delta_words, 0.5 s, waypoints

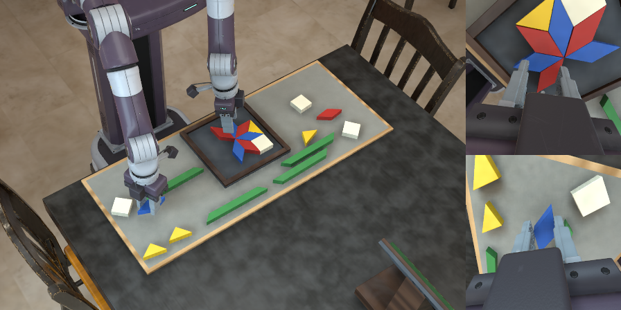R -169 1419 963, 0 100 -1, -86 0 52, 30. L 32 1423 1246, 11 99 0, -15 1 -99, 41. Base. Camera 1488, 2 78 62, 100 -3 0

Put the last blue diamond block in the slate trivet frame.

R right 108 up 7 away 151 cw 15 close 6 L right 186 down 1 away 50 ccw 5 tipleft 4 close 1 B500500500
